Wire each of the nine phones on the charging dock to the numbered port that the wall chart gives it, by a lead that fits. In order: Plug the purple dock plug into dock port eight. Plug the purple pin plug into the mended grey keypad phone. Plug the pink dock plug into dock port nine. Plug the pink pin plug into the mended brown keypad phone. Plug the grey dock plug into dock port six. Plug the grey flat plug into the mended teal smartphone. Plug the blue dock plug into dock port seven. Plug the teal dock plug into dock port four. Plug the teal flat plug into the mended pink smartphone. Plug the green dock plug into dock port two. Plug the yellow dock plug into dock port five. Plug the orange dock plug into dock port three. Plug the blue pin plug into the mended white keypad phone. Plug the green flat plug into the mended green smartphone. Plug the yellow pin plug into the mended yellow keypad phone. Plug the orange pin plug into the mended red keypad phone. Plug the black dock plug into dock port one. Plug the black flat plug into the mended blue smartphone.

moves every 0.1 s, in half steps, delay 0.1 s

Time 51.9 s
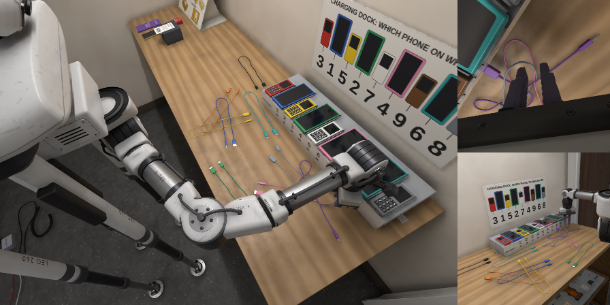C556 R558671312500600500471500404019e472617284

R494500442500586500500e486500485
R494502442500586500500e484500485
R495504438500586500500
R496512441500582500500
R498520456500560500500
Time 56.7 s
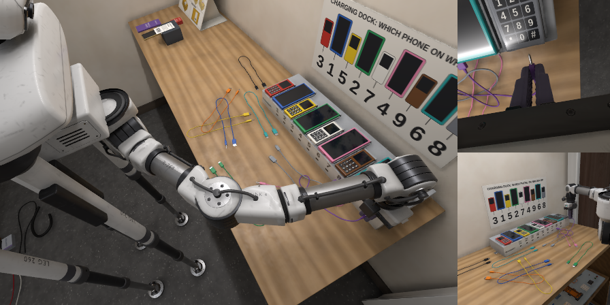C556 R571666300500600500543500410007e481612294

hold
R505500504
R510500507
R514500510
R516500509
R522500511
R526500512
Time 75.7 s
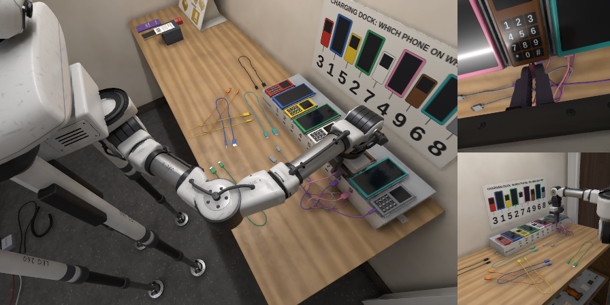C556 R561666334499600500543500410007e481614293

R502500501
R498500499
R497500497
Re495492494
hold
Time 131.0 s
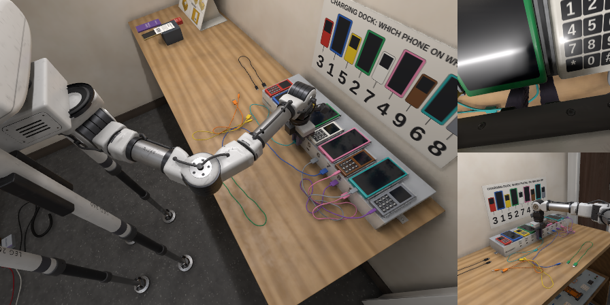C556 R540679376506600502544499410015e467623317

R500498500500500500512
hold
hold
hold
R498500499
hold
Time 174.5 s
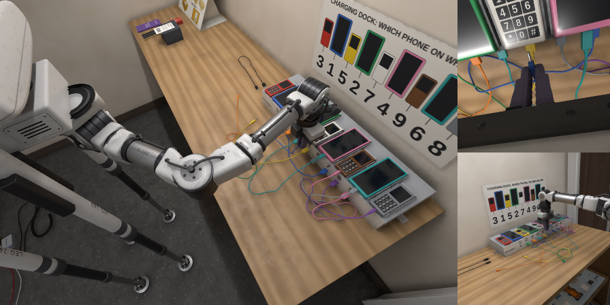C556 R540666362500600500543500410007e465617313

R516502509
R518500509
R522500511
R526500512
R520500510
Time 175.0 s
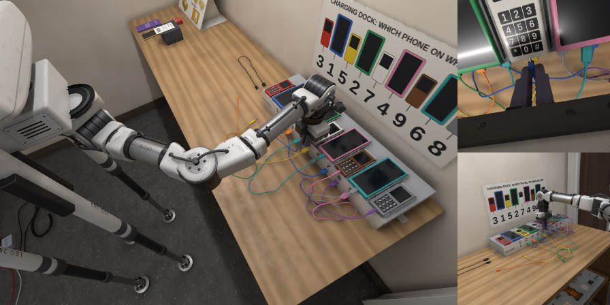C556 R544666364499600500543500410007e468617317

R511500505
R504500501
R498500499
hold
R498500499
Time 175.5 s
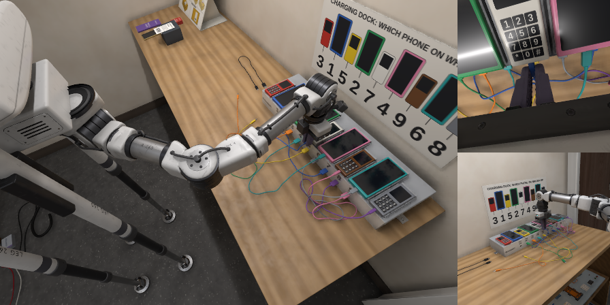C556 R545666365500600500543500410007e468617319

hold
hold
R500500500500500500512
hold
hold
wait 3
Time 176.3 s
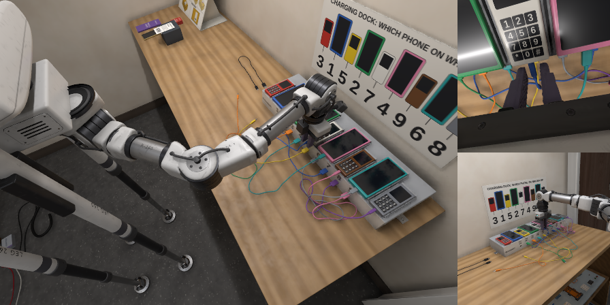C556 R545666365500600500543500410019e468617318

R498494499500500500504
R488474497
R474458495500496500500e488476476
R445466495500478500500
R422484496500456500500
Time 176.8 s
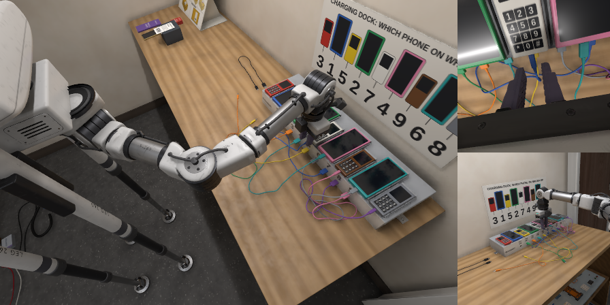C556 R543662364500600500544500410023e467615316

R417502499500432500500
R423506500499416502500e466510451
R427512500499408502500e467506455
R432512499499408502500e471506463
R432514499499408502500e471514464
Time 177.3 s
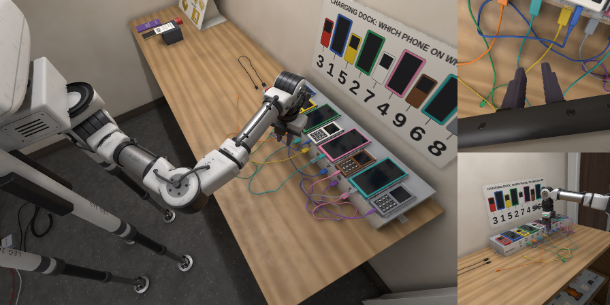C556 R524661364501600500587499450023e459616302

R433514501499408502500e469512464
R433516501500408500500e472510469
R434514499500408500500e471512471
R434514499499408502500e472512473
R434514499499408502500e474510476
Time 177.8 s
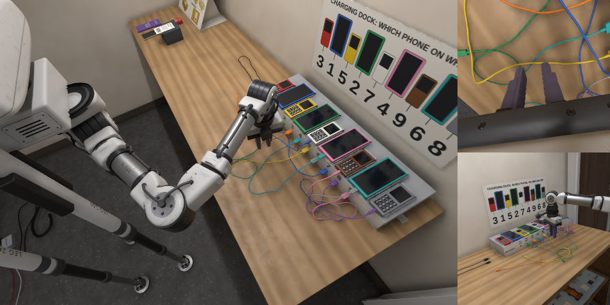C556 R505665364501600500593499536023e449619292

R433514501499408502500e470510473
R433514501500408500500e470512475
R435514500500408500500e471508477
R434516499499410502500e470510475
R425518499499412502500e466510473
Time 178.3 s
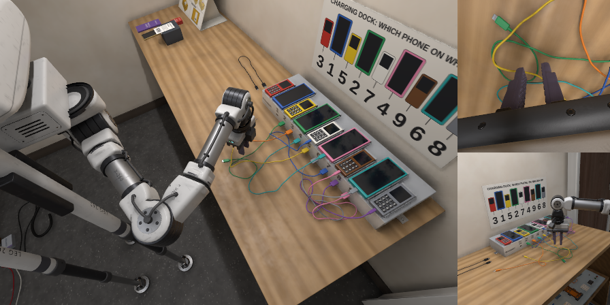C556 R490668364501600500545500589023e443621287

R423524500500422500500e467514478
R442532500500448500500e473516484
R465536500499472502500
R485524502
hold
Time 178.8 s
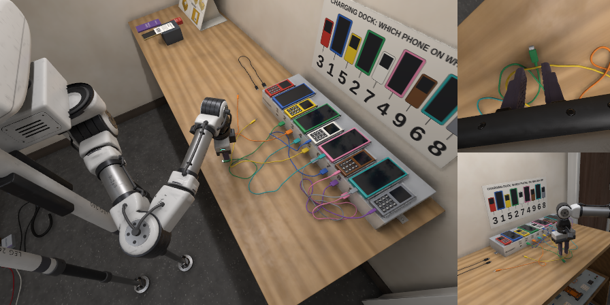C556 R474675364500600500490500600023e436625282

hold
hold
R499516502500502500497
R499532504
R499540502
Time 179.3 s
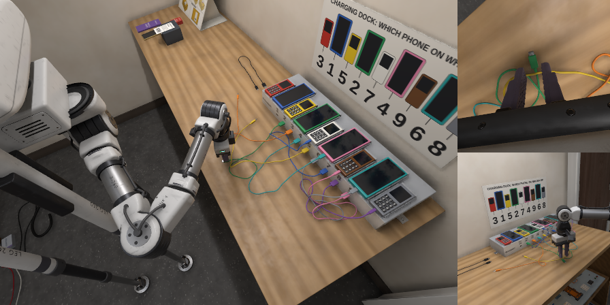C556 R473678364500600500490500600023e436626282

R500534500
R500522500
R500512500
hold
hold
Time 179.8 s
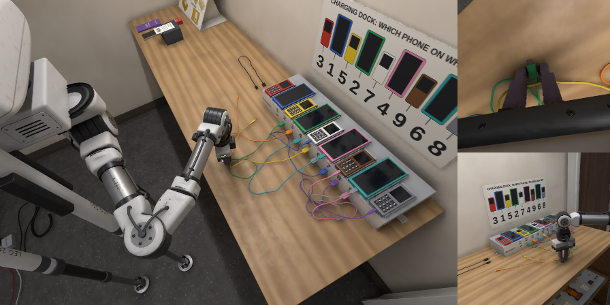C556 R473684364500600500490500600020e436630283

hold
R500500500500500500480
hold
hold
hold
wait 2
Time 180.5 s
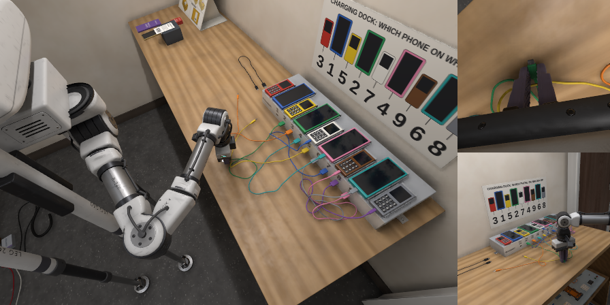C556 R473684364500600500490500600011e436630283

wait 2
R500472500500502500500
R504446501500510500500
R522432504500534500500
R540436507500560500500e530470517
R553454511500580500500e537472523
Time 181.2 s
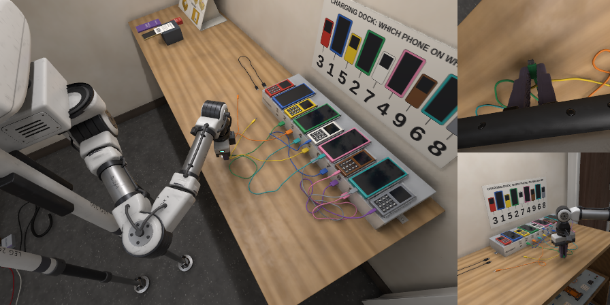C556 R476674365500600500506500600011e439625284

R559474513500588500500e536484525
R561486513502592501500e532496526
R561486513502592501500e530494525
R559486513500592500500e530492525
R559488513500592500500e531492528
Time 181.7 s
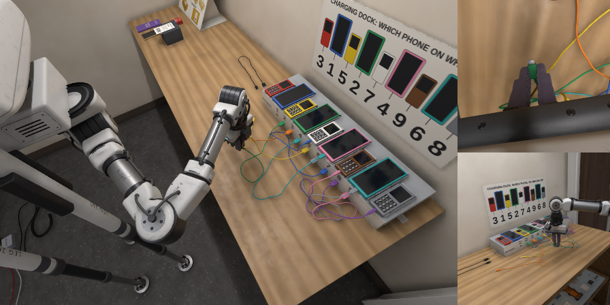C556 R489668368499600501569500572011e446622289

R561488513500592500500e530492527
R561488513500592500500e532492532
R559486513500592500500e532492534
R559486513500592500500e530492534
R559486511501592498500e528488533
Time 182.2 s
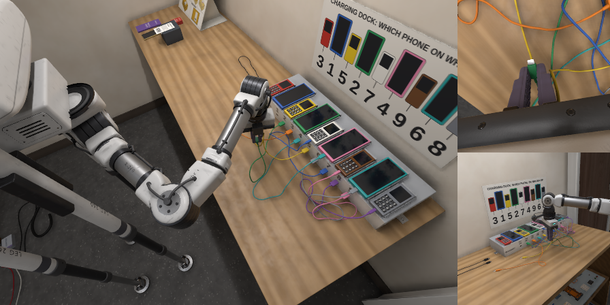C556 R506664371499600501600501491011e456620299

R561488513501592498500e526492533
R561488513501592498500e529490537
R564488515500590500500e528488539
R576496518500580500500e532490549
R583508522501564498500e535494558
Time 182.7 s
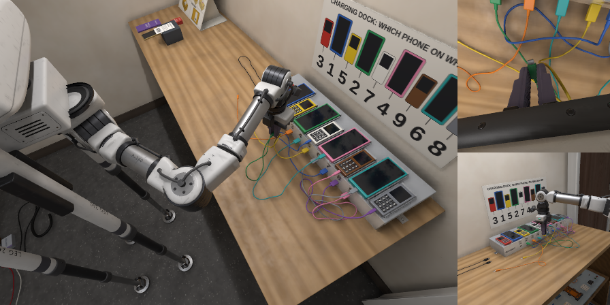C556 R520662374500600501569500427011e462617307

R571522523499538498500
R549528518
R524522511501502498500
hold
R500502500500500500500
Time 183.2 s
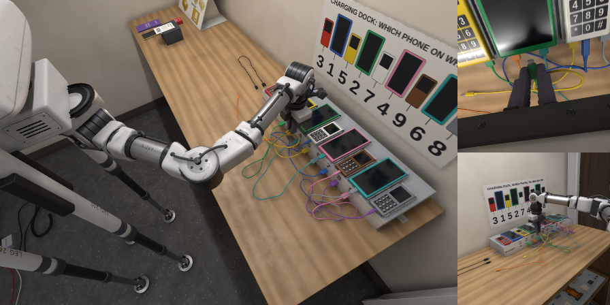C556 R535666379501600500543500410011e468618318

hold
hold
hold
R505500504
R512500508499500502500
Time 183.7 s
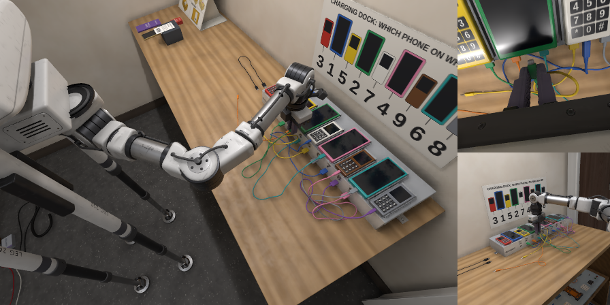C556 R535666379501600500543500410011e468618318

R516502509
R517502507
R517500507
R516500509
R515500506
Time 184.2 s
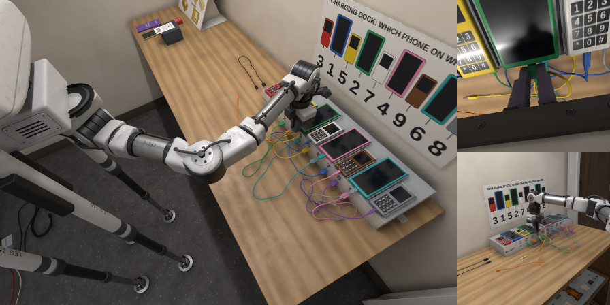C556 R539666381499600499543500410011e470618324

hold
R504502501
R498502499
hold
hold
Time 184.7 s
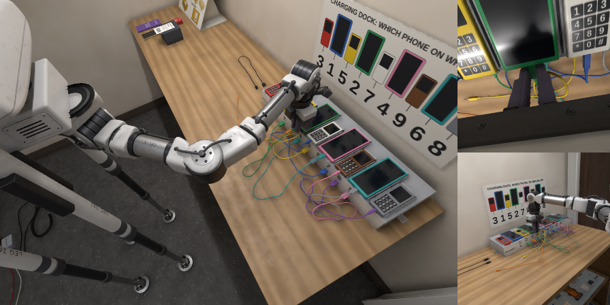C556 R539666381500600500543500410011e470618323

hold
R498500499500500500512
hold
hold
hold
hold
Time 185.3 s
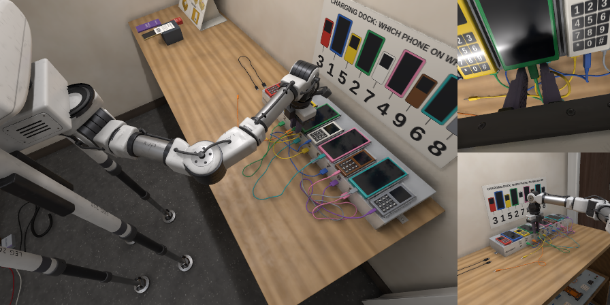C556 R538666381500600500543500410023e470618322

hold
R496488499
R488466499
R472460511500490500500e498476491
R453476532500474500500
R440500549500450500496
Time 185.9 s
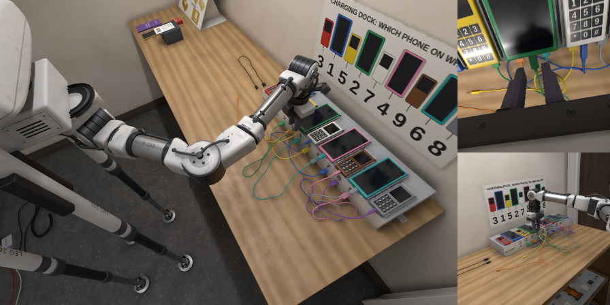C556 R536661381500600500545500411023e469616321

R434518556499428502500
R436522556499414502500e501512504
R436526556500410500500e502510507
R435526558500410500500e504510509
R435528558500410500500e506512514
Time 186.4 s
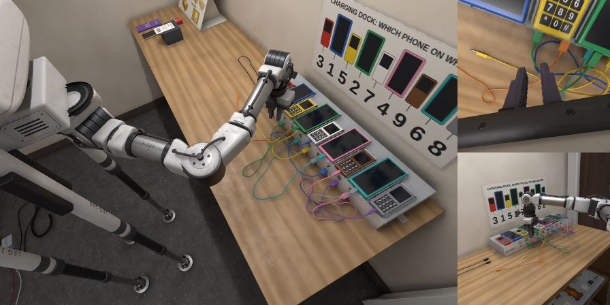C556 R518665396501600500592499460019e469618321

R438528557500412500500e507514519
R436532556499414502500e507516521
R445538546499430502500e505518518
R466544530500458500500
R486538513502482501500
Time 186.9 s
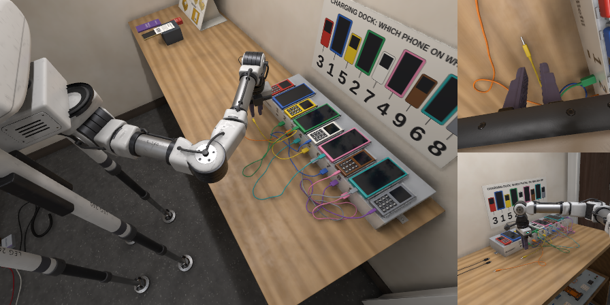C556 R503674410500600499596500529019e471622326

hold
hold
R500500500
hold
R502508501
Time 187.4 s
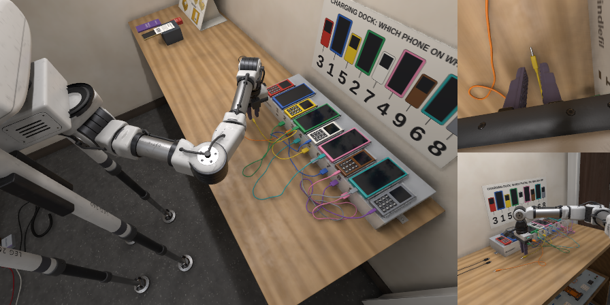C556 R502677411500600500594500533019e471624326

R504518501
R504528501500498500500
R502532501
R500526500
R500516500
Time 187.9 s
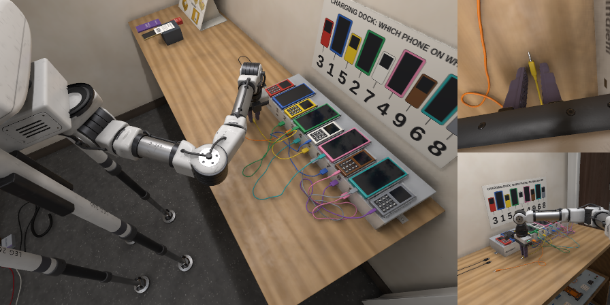C556 R503683411500600500594500534019e470627326

R500508500
hold
hold
R500500500500500500481
hold
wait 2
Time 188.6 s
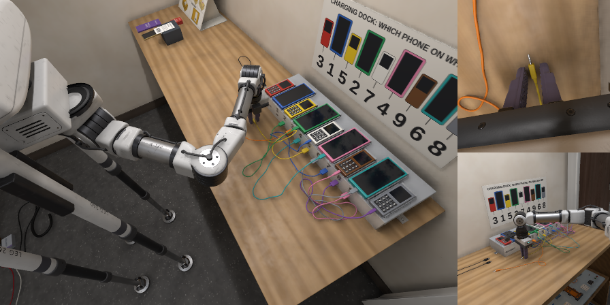C556 R503684411500600500594500534018e470628326

hold
hold
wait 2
R500474500500504500500
R501448498500512500500e504468499
R507434490500538500500
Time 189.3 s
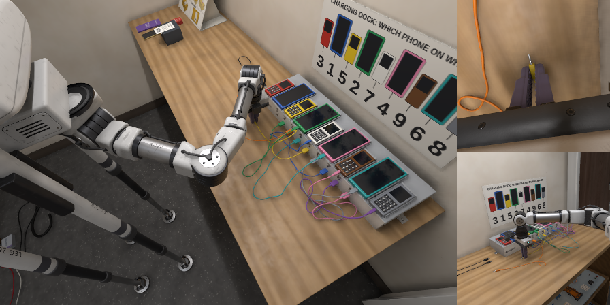C556 R503683411500600500594500533007e470628326

R516436480500566500500
R525450470500584500500
R530462463500588500500e495482482
R533472459500588500500e493482479
R536474456500588500500
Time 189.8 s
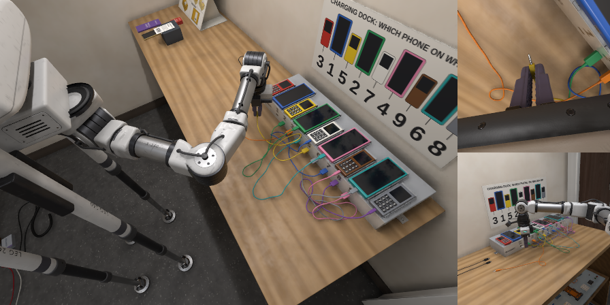C556 R507669405501600500598500478007e470621323

R536476456500588500500
R538478457500586500500
R546486463500576500500e499488496
R555498474500560500500
R554512493500536500500
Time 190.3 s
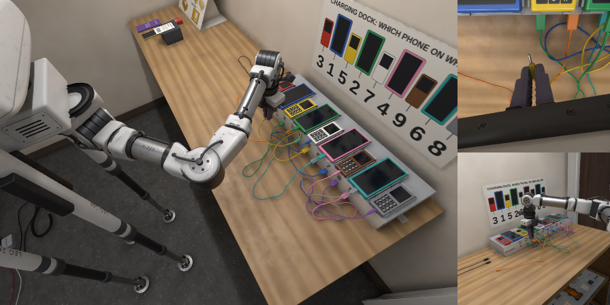C556 R517663394501600500557500418007e469619319

R544520507
R524516509
hold
R500502500
hold
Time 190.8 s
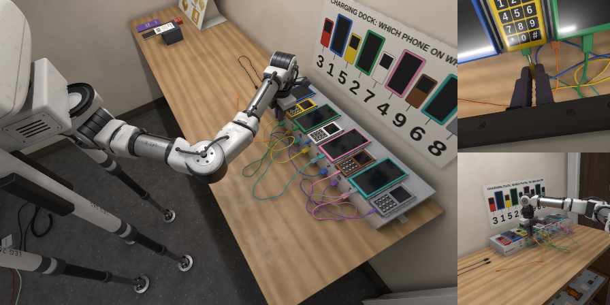C556 R526666394500600500543500410007e470619324

hold
hold
hold
hold
R508500502
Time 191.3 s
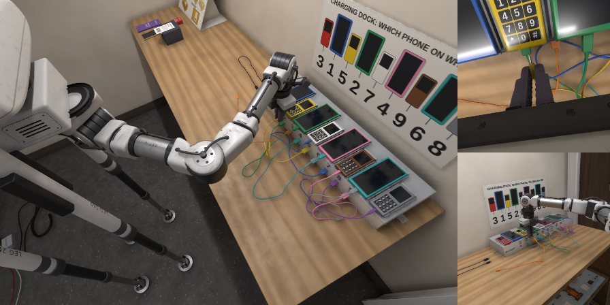C556 R526666394501600500543500410007e470619324

R513500506
R517500507
R516500509
R522498511
R526500512
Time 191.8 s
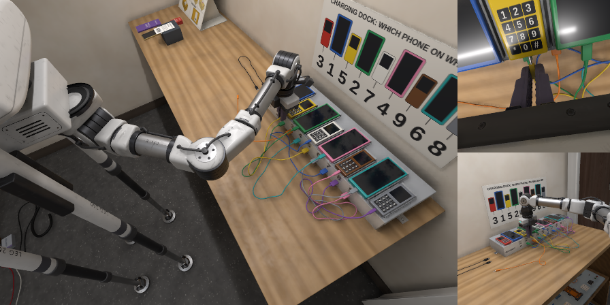C556 R528666396500600500543500410007e471619326

R520500510
hold
R504500501
R498500499
hold
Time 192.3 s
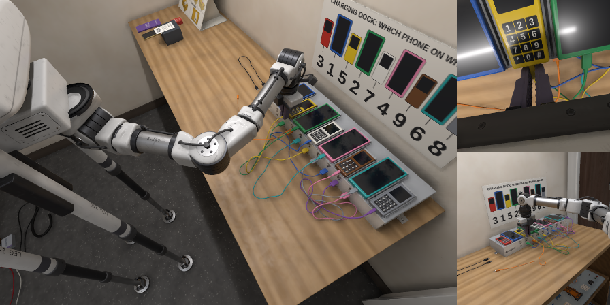C556 R531666397499600499543500410007e472619329

R498500499
hold
hold
R501500498500500500512
hold
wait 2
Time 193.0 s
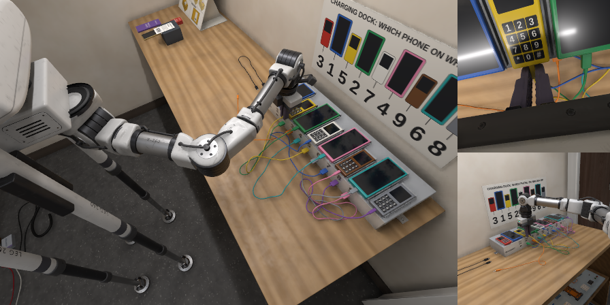C556 R531666397501600500543500410007e472619328

hold
hold
R496488501e501486498
R487466500
R470460516500496500500
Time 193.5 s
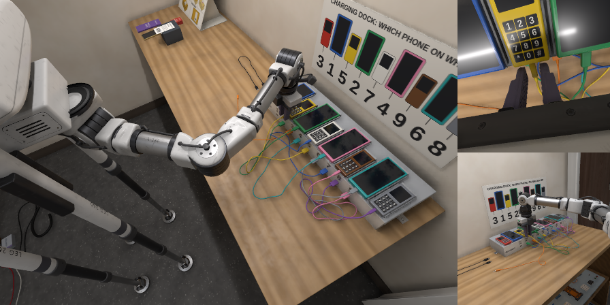C556 R530665397501600500543500410019e472618328

R452476544500488500500
R436500575500470500500e509504528
R422518596499448502500e512506543
R412526608499432502500e513510550
R409528611500424500500e514514560
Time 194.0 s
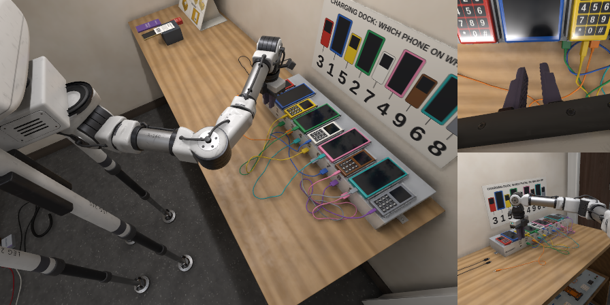C556 R515662413500600500565500424019e473617332

R412528610500424500500e513512568
R412526610500424500500e511508576
R415528606499430502500e508514581
R419530599499440502500e504514580
R438536578502456501500e501516563
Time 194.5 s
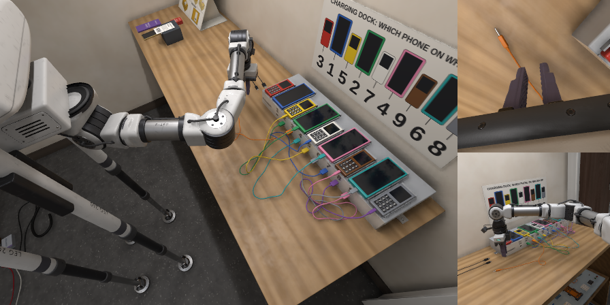C556 R493669440500600499598500479019e476620350

R461542547502476501500
R484536520
R496520505500498500500
hold
hold
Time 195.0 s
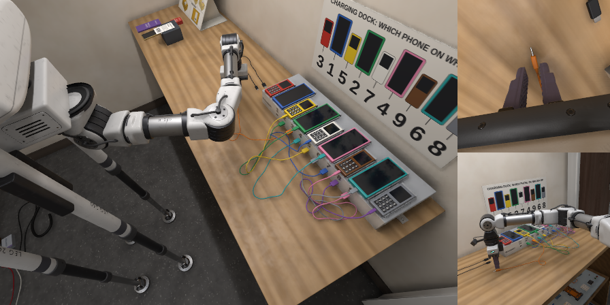C556 R486677449500600500600500495019e476624360

hold
R502514499
R504526499500498500500
R502534499
R502530501
R500522500
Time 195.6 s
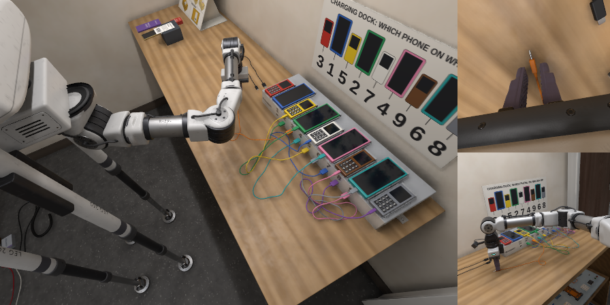C556 R487681449500600500600500496019e476626359

R500512500
hold
hold
R500500500500500500481
hold
hold
